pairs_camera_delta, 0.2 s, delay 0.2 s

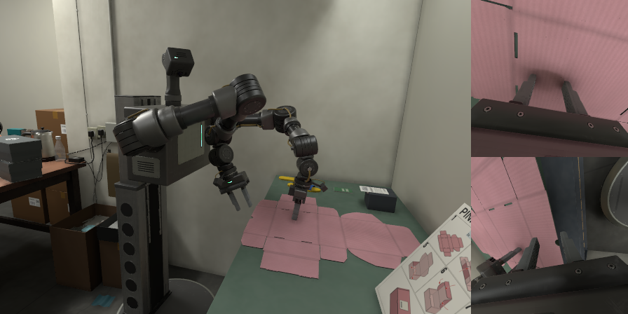R 31 184 1062, 41 91 9, -87 36 34, 40. L 243 231 1133, -16 95 26, -28 21 -94, 50. Base. Camera 493, 3 -97 -23

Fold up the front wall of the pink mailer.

R: position x=+1 y=+0 z=+0 | L: position x=-17 y=+7 z=-14 rotation rx=+0.1 ry=+0.2 rz=+0.4 grip=+1 | base forward=+0 left=+0 turn_left=+0.0
